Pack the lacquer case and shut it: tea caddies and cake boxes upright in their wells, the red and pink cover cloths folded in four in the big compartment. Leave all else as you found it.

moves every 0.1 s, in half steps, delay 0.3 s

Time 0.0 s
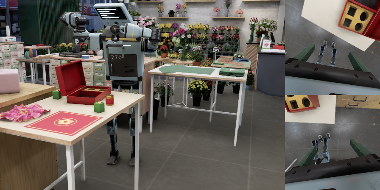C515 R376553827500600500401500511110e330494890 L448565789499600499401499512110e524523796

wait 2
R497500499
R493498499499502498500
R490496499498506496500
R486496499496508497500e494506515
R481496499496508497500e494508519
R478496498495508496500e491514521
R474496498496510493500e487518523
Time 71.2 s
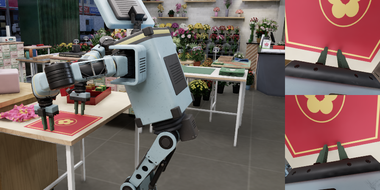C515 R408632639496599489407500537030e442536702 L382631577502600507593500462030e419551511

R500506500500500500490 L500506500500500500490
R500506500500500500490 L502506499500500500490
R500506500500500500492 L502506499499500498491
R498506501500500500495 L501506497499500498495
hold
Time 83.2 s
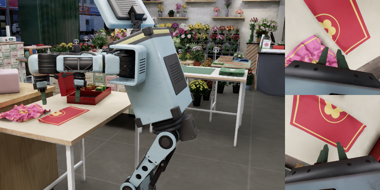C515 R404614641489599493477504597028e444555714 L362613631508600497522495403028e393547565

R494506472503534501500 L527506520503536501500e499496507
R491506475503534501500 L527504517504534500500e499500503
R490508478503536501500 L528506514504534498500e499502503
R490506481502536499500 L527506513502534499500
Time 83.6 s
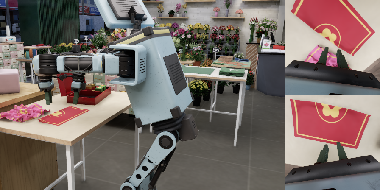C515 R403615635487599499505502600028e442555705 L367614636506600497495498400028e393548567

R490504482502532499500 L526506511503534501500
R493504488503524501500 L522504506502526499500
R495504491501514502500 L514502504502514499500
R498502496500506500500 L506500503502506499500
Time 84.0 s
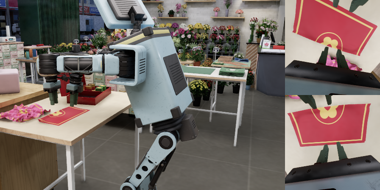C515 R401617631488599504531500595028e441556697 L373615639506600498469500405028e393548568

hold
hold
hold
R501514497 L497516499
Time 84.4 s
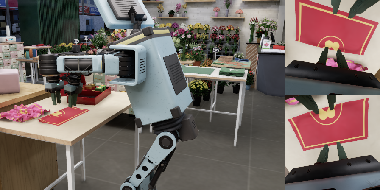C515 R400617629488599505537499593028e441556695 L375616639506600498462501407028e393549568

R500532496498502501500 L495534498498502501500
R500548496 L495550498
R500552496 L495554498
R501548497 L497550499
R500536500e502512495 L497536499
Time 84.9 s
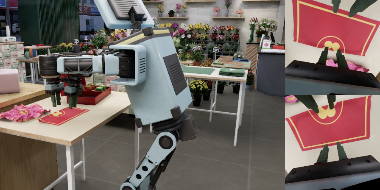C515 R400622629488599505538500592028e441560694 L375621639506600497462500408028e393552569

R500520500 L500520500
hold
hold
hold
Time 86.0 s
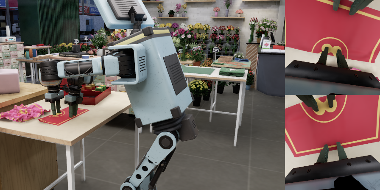C515 R400632628487599505538500592028e442564693 L374630639506600497462500408028e393557569

R500506500
L502506499
hold
hold
R500506500500502500490 L502506499500500500490
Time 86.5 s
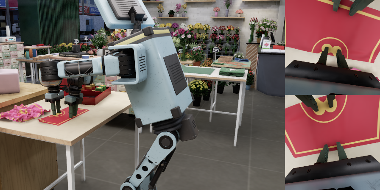C515 R400632628487599505538500592028e442564693 L374630639505600498462500408028e393557569

R500506500500502500490 L502506499500500500490
R500506500500500500490 L502506499499502498490
L499506498499500498491
L499506498497500499491
hold
R498506501500500500491 L499506498500500500495
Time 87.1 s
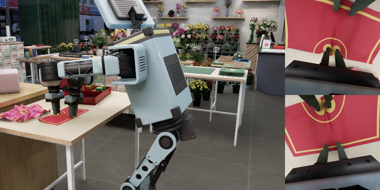C515 R400632628487599505539501592028e442564693 L374630639505600498461500408010e393557569

R498506501500500500491
R500506500502500499493
hold
R500506500500500500495
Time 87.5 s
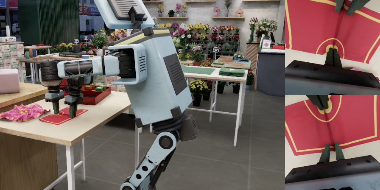C515 R400632628487599505539501592008e442564693 L374630639505600498462500408002e393557569

hold
hold
R500502500 L499502498
R500498500 L499498498
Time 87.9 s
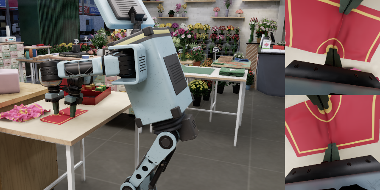C515 R400632628487599505538500592002e442564692 L374630639505600498462500408002e393557569

R498492501 L499492498
R501488502 L500488500
hold
R500498500
hold
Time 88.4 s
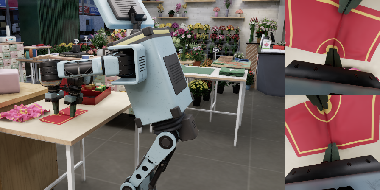C515 R400631628487599505539500592002e442563693 L374629639505600498462500408002e393556569

hold
hold
R500484500 L500484500
R500464500501500497500 L501464502
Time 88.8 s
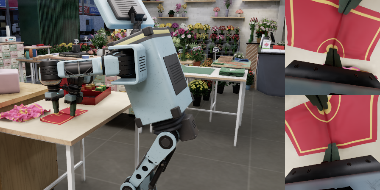C515 R400631628487599505539500592002e442563693 L374629639505600498462500408002e393556569

R500434500 L501434502
R500412500e494450506 L500410500e498452492
R500398500e494440506 L500396500e501444493
R501396502e498442505 L503396501e501448497
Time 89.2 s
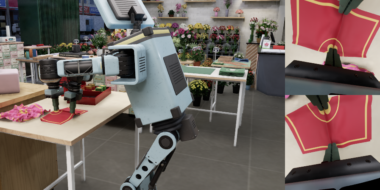C515 R400622628488599505539500592002e441559693 L374621639505600498462500408002e393552568

R507402510500494500500e499448514 L509402504499494498500e504454500
R519414519500486500500e502456529 L517414507499488498500e504458500
R534444534500478500500e505472547 L531444511500478500500
R546472543502470499500 L540472515500470500500
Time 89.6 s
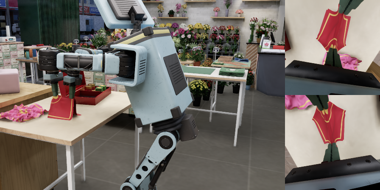C515 R401597630488599505535500594002e440547696 L376595639506600498465500406002e393541567

R552492549501466497500 L546490518499466498500
R553498551499464498500 L549498519500464500500
R551502552499464498500 L551500518500464500500
R551502552502464499500 L552500517500464500500
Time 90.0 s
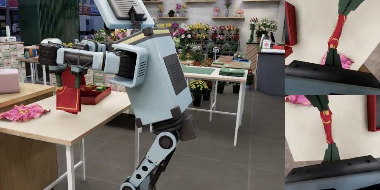C515 R410591638487599502516500599002e443543708 L383590642506600499483500401002e393536567

R551502552502464499500 L552500517500464500500
R550500550502464499500e530500563 L552500517500464500500e499486512
R548500551501464497500e532498563 L555500518500464500500
R548500551499464498500 L558500519499464498500
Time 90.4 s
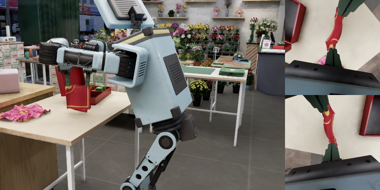C515 R422591649487599498488500599002e448545724 L395590646506600501511500401002e393535569

R545502550500464500500 L560500518499464498500
R543500550502464499500 L558498519500462500500
R543500550501464497500 L560500518500462500500
R543502550501464497500 L561500520500464500500
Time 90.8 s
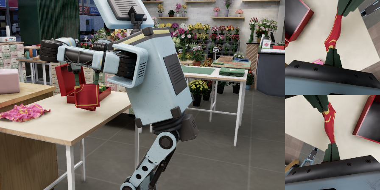C515 R432591660487599495462500592002e456545738 L407590650506600502538500407002e394533573

R538502554500464500500 L557502526500464500500e507480537
R532502560500464500500 L552502533500464500500
R522506570502464499500 L546504543498464501500
R512510577502464499500 L539510556500464500500
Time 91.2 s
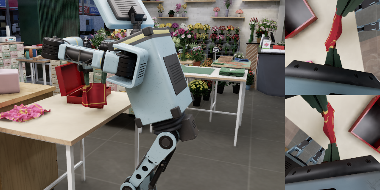C515 R442591672490599491438500578002e466547750 L421590655505600504562500421002e395530580

R505510586501464497500 L532510564500462500500
R503510589501464497500 L530510568500462500500
R500510589500464500500e585502540 L530512572500464500500e524496574
R501510586500464500500 L530512572500464500500e529494571
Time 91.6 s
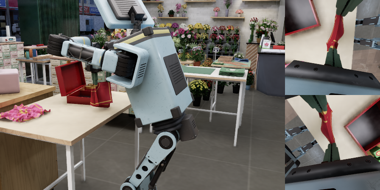C515 R445593688493599489419500558002e483550762 L430591666503600504581500442002e397528594

R500510584502464499500 L529510571501464502500
R496512582502466499500 L525512568501468502500
R477518567502472504500 L502518558502474504500
R457524551501482506500 L475524546503482505500
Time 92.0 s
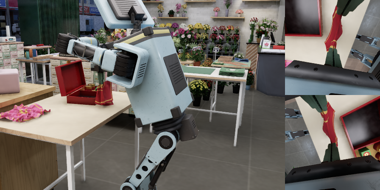C515 R445596710497599487405501531002e500551769 L437594684502600505595500469002e404528610

R437530534502490508500 L445530532504492507500
R425536520504496512500 L426536524503498510500e499514503
R422538515503500514500 L421538518502500512500
R424536516503500514500e467512489 L424536516503500514500
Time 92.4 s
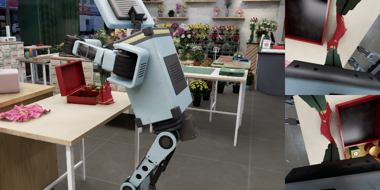C515 R437600720494599487402497520002e503554770 L432599693498600506598503480002e408532618

R426536515503500514500 L427536517503500514500
R425536513503500514500 L429536516503500514500
R427536512501500515500 L428538514504500516500
R429536511501500515500 L430538513503500514500
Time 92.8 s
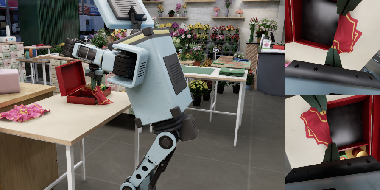C515 R421609724485598490403487519002e495557767 L415607697488599508597513480002e407536619

R433536511503502514500 L437536514502500512500e506522511
R439536510502502512500 L440536512502500512500e507520508
R443536508501500511500 L443536513503500510500e507522510
R447536508502500508500 L448536510502500508500e507528508
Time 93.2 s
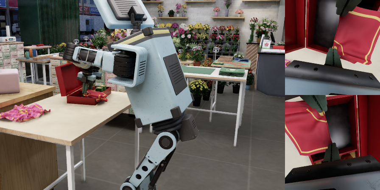C515 R405617727475597492405477519002e488562763 L400616700479597510595523481002e408542621

R455530509502500508500 L456530508502500508500e507526508
R466522505501500506500 L467522506
R483512502 L482510505
L496504502501500502500
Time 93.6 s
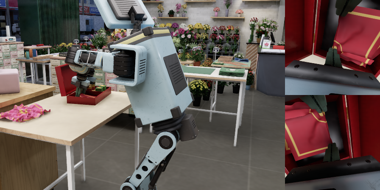C515 R393625729469595493406471519002e482566759 L388623702472595511594529481002e410548623

hold
R500498500
hold
hold
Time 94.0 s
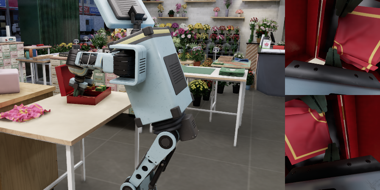C515 R391626730468594493407470519002e481567758 L386625703471595512593531481002e410549624

R496500500500500504500 L496500500500500504500
R494498501501500511500 L492500502500500509500
R489498501504500516500 L488500502503500514500
R486500503504500520500 L486498503503500519500
R488500502502500517500 L488498502502500517500
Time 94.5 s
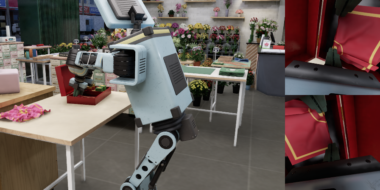C515 R390626730465593494408466519002e482567758 L385625703468594512592534481002e410549624

R492500502501500511500 L492500502502500512500
R496498500501500506500
R498500501
hold
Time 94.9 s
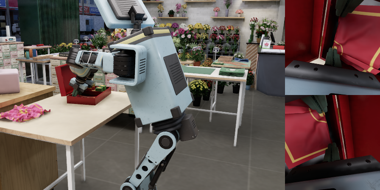C515 R388626730453588496413455518002e484568760 L383624704457589514587545482002e411548624

hold
R500500500500500500511 L500500500500500500511
hold
hold
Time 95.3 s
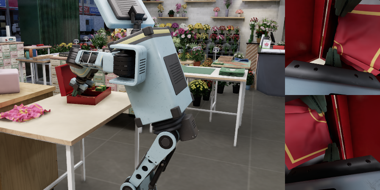C515 R388626730453588496413454518002e485569760 L383624704457589514587545482002e411548624

hold
R502498499 L500498500
R504486500 L504484498
R510468501 L507464496
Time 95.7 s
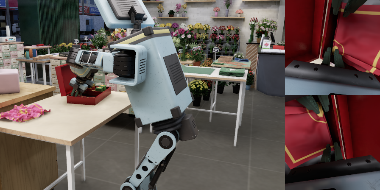C515 R388626730453588496413454518013e485569760 L383624704457589514587545482013e411548624

R517444502 L513440491e491452487
R523430501499502498500e514464517 L515428485499500498500e489442479
R525442500497508495500 L497444465497502495500e479456461
R521464498495514491500 L474470444497504490500e468474445
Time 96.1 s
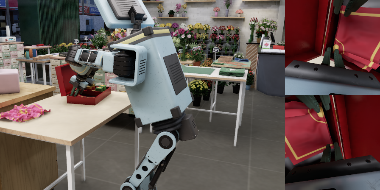C515 R390619730453588496413454518013e487566762 L384617703457589514587546482013e409542623

R522492495492520486500 L455494422494504485500e461486428
R521502493491526484534 L448502412491506484517
R526508493490530482500 L443506408491506484500
R526504493490530482500 L443506408493506483500
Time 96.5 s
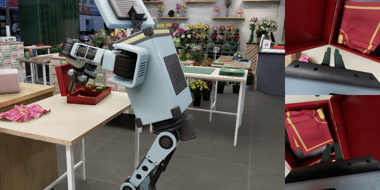C515 R396611730460591497413462531013e488561763 L378609688464593512590538478013e403535611

R526506493492528481500 L445508407493506483500e476506426
R526508493493528483500 L443506408491506484500e483504434
R526508493493530483500 L442502409491504484500e486508437
R526508493495530482500 L443506408493506483500e488514440
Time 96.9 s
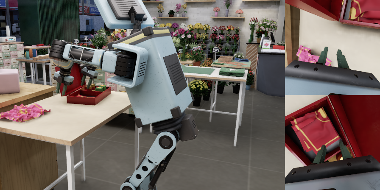C515 R401612728470595499417475550047e486561762 L367610671475596509592526472030e396536593

R524504494498530483500 L443504408493506483500e493514445
R526504493498532483500 L443504408493506483500e496514454
R526506493498532483500 L446506409493506483500e498514462
R526506493499530485500 L448502417494506485500
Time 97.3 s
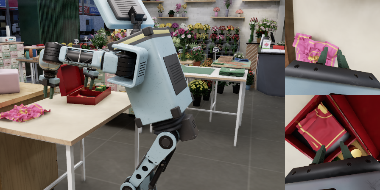C515 R406613727482598500429487569047e484561761 L354611650488599505593513467030e393538580

R526506493499530485500 L461502437496504488500
R526506493500530484500 L475502459496502493500
R526504493502530483500 L487500480
R526504493503530485500
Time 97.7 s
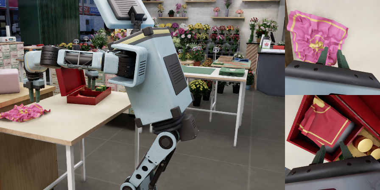C515 R413614725496600502449497586047e482561760 L343612631500600501593501463030e393542574

R526504493503530485500
R524506494503528485500
R518504495501522490500
R510502497502514495500
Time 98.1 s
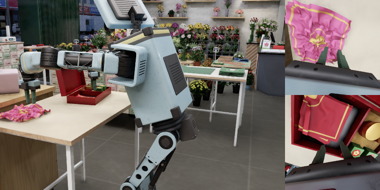C515 R418615723508600503467499594047e480562759 L342612630500600500593500463030e393543574

R504500498501506497500
hold
hold
R502510499498502501504
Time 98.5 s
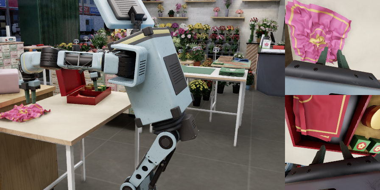C515 R420616722514599503478500598047e479562758 L342612630500600500593500463030e393543574

R504522500497504504500
R503532501498504505500
R503536501500504504500e509510504
R502538499e505510502
